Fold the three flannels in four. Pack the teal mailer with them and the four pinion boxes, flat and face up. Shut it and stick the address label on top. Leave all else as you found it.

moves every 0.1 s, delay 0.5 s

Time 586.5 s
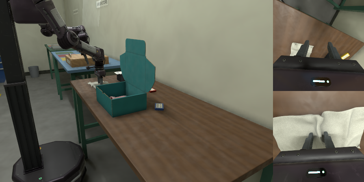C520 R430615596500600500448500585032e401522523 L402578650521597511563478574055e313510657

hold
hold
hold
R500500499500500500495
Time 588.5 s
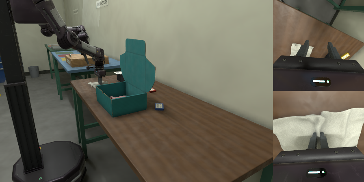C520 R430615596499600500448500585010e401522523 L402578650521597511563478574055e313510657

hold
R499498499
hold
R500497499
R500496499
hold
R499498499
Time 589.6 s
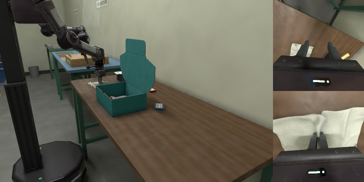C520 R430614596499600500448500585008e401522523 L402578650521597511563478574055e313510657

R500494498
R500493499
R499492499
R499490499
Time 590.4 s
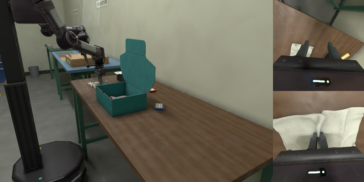C520 R430611596499600500448500585008e401523522 L402578650521597511563478574055e313510657

R500494499
hold
hold
R499499498
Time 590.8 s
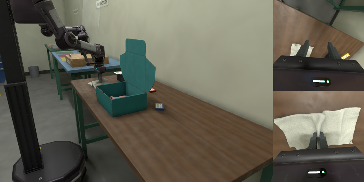C520 R430607596499600500448500585008e400523521 L402578650521597511563478574055e313510657

hold
hold
hold
hold
R500497499
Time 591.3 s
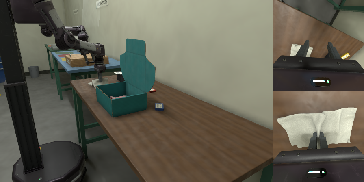C520 R430605596499600500448500585008e399524521 L402578650521597511563478574055e313510657

R500495499
R499492498
R499491498
R499490499
R499488499
R499488499
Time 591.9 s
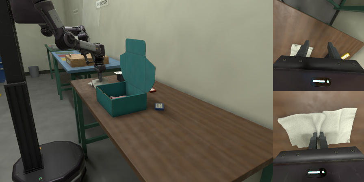C520 R430605596499600500448500585008e399524521 L402578650521597511563478574055e313510657

R499489498
R499490498
R499490499
R499492499
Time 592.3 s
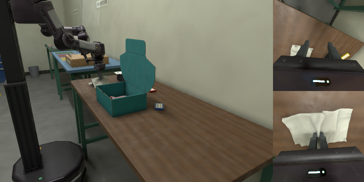C520 R429601596499600500448500585008e397524521 L402578649521597511563478574055e313510657

R500494498
R500496498
hold
hold
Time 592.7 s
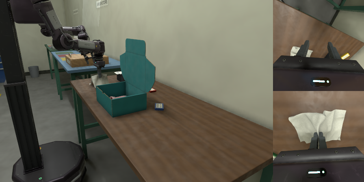C520 R429597596499600500448500585004e395525521 L402578650521597511563478574055e313510657

hold
Re506498501
Re513495501
R500499499e519493502
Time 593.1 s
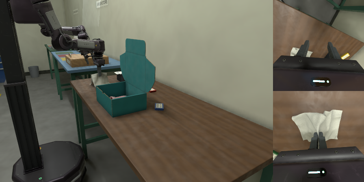C520 R429594596499600500448500585004e393525522 L402578650521597511563478574055e313510657

Re527489502
R501500498500500500500e527489502
R499500499e532485502
Re529485502
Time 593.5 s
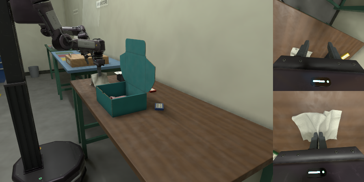C520 R429594596499600500448500585004e394525522 L402578650521597511563478574055e313510657

Re525485502
Re524484502
Re524483503
Re523483504
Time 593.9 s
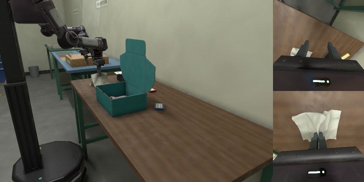C520 R429594596500600500448500585004e402522522 L402578650521597511563478574055e313510657

Re521482505
Re520481505
Re519480506
Re518479508
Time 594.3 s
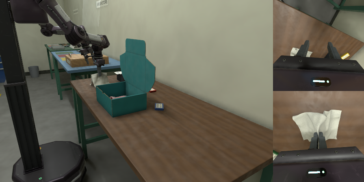C520 R429594596500600500448500585004e413516522 L402578650521597511563478574055e313509657

Re516478509
Re515478510
Re513478511
Re511477512
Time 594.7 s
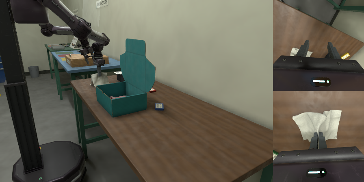C520 R429594596500600500448500585004e423508523 L402578650521597511563478574055e313510657

Re510476513
R499497498e508481510 L499499498
R499493498e505489503
R500489497501501499500
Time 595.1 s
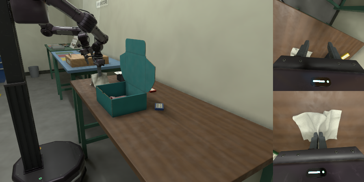C520 R429594596500600500448500585004e430499526 L402578650521597511563478574055e313510657

R500486497
R500483497501500499500
R501482498501501498500
R500482497
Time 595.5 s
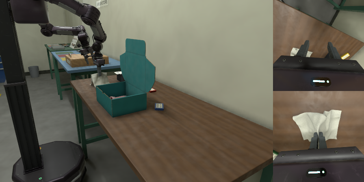C520 R429593596500600500448500585004e435489530 L402578649521597511563478574055e313510657

R500482497500501499500
R501483497501501499500
R501485496501500499500
R501487494501500499500
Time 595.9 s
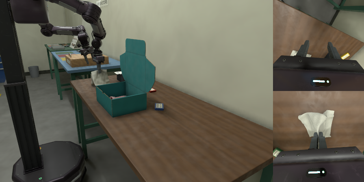C520 R430587595502600501449500586004e437486528 L402578649521597511563478574055e313510657

R502488494501501499500
R503489493500501499500
R504489490500501499500e505492493
R505490488501500499500e505492490
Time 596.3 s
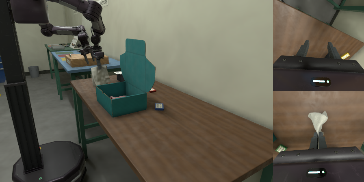C520 R430580595503600502450500586004e439484525 L402578649521597511563478574055e313510657

R506490486501500499500e505492487
R507491485e504494486
R507492484500501499500
R508493484
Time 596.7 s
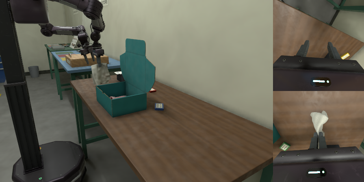C520 R431575592505600503451500587004e441481522 L402578649521597511563478574055e313510657

R508495485
R507497485
R507498484
R509498483
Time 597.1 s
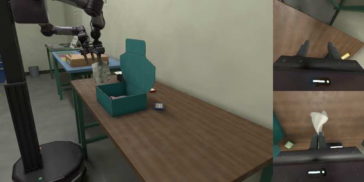C520 R434571586506600504451500587004e443478516 L402578649521597511563478574055e313510657

R509498482
R509498481
R509499481
R510499480
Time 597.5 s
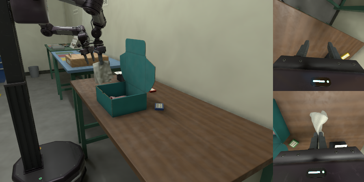C520 R438569580507600504451500587004e444476509 L402578649521597511563478574055e313510657

R510499480e500492482
R510498480
R510498481
R510499482
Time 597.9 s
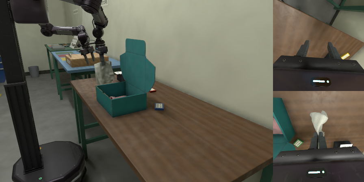C520 R442568572507600504451500587004e444475501 L402578649521597511563478574055e313510657

R509499483
R508499484
R507499485
R506499487
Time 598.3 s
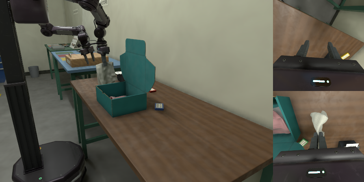C520 R447568563507600504451500587004e444472492 L402578649521597511563478574055e313510657

R505499490
R503499493
hold
hold
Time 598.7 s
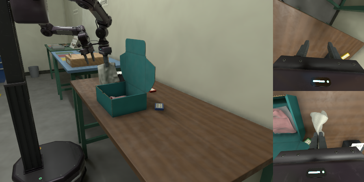C520 R451568556507600504451500587004e442471485 L402578649521597511563478574055e313510657

hold
hold
hold
R498500500
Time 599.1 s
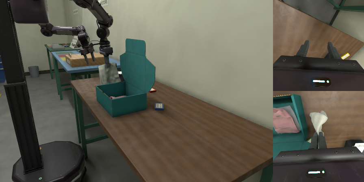C520 R453568552507600504451500587004e441470481 L402578649521597512563478574055e313510657

hold
R499499500
hold
hold
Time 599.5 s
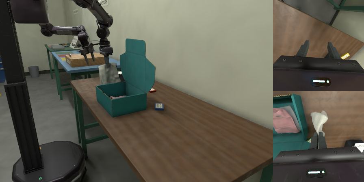C520 R453568552507600504451500587004e441470481 L402578649521597511563478574055e313510657

hold
hold
hold
hold
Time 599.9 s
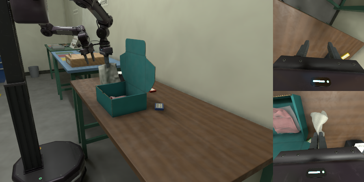C520 R453568552507600504451500587004e441470482 L402578649521597512563478574055e313510657

hold
hold
hold
R501500496
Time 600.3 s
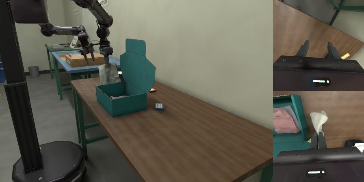C520 R453568552507600504451500587004e441470482 L402578649521597512563478574055e313510657

R503501492
R504502489
R506502487
R507502486
R507502485
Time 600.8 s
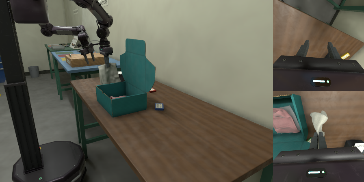C520 R453568552507600504451500587004e441470482 L402578649521597512563478574055e313510657

R507503486
R507503487
R506502487
R506502487
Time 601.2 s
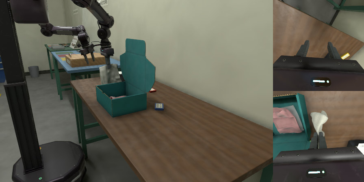C520 R456569547507600504451500587004e440470478 L402578649521597511563478574055e313510657

R506503488
R505503488e498496494
R505503488e498496494
R506503489e499498497
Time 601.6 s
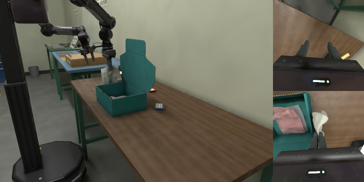C520 R459570541507600504451500587004e438469474 L402578649521597512563478574055e313510657

R505504488
R506503488
R505503489
R505504489501500499500
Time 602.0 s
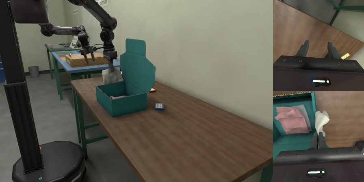C520 R462572536507600504451500587004e436468471 L402578649521597512563478574055e313510657

R505504489
R505504489500500500500
R505505489
R505506489
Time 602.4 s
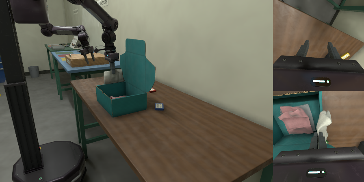C520 R465574531507600504451500587004e435468468 L402578649521597512563478574055e313510657

R505506490
R505506490
R504506489
R504507490
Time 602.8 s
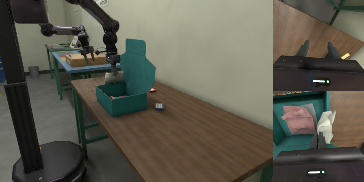C520 R468576526507600504451500587004e434468466 L402578649521597512563478574055e313510657

R505507490
R504507490
R504507490
R504508491
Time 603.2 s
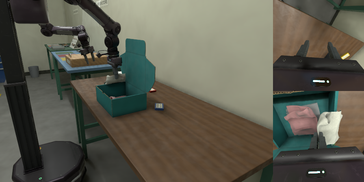C520 R470579521507600504451500587004e433468465 L402578649521597512563478574055e313510657

R504508491
R503507492
R503507493
R503508493
